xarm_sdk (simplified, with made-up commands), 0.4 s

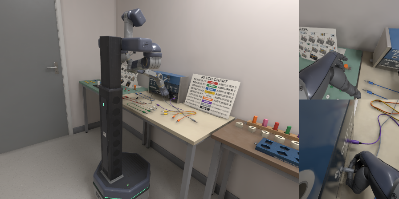R 526 27 36, 54 38 -75, -9 -86 -50, 0, tips 14 37 105, 18 60 108, 7 45 63, -10 43 55, -22 42 50. L 421 435 252, 10 -42 -90, -81 -57 17, 72, tips 15 12 123, 15 -105 124, 6 -44 74, -10 -40 66, -21 -39 60. Base. Camera -670 -1013 496, 65 70 -30, 74 -67 6
right.set_servo_cartesian([525.9, 26.7, 35.9, -146.5, -25.3, -21.7])
right.set_gripper_position(1)
right.move_thumb(13.8, 37.0, 104.9)
right.move_index(18.4, 59.5, 108.1)
right.move_middle(6.5, 44.7, 62.9)
right.move_ring(-9.8, 43.0, 55.4)
right.move_little(-21.9, 41.9, 50.5)
left.set_servo_cartesian([421.3, 434.7, 251.9, 169.1, -23.7, -50.5])
left.set_gripper_position(638)
left.move_thumb(15.1, 12.3, 123.0)
left.move_index(15.0, -105.4, 123.7)
left.move_middle(6.1, -44.0, 74.1)
left.move_ring(-10.0, -39.8, 65.8)
left.move_little(-21.3, -38.8, 60.1)
base.move(0.0, 0.0, 0.0)

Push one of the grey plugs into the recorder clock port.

right.set_servo_cartesian([525.8, 25.4, 39.3, -146.3, -25.7, -21.6])
right.set_gripper_position(28)
right.move_thumb(17.1, 29.9, 106.3)
right.move_index(17.6, 64.4, 107.3)
right.move_middle(6.5, 43.7, 73.3)
right.move_ring(-9.8, 41.0, 61.4)
right.move_little(-21.9, 40.7, 56.6)
left.set_servo_cartesian([395.9, 365.9, 224.9, 170.7, -23.8, -58.7])
left.set_gripper_position(423)
left.move_thumb(15.2, -3.5, 124.1)
left.move_index(15.0, -84.3, 116.4)
left.move_middle(6.1, -44.0, 74.0)
left.move_ring(-10.0, -39.9, 65.7)
left.move_little(-21.0, -38.7, 59.9)
base.move(0.0, -0.1, 0.0)
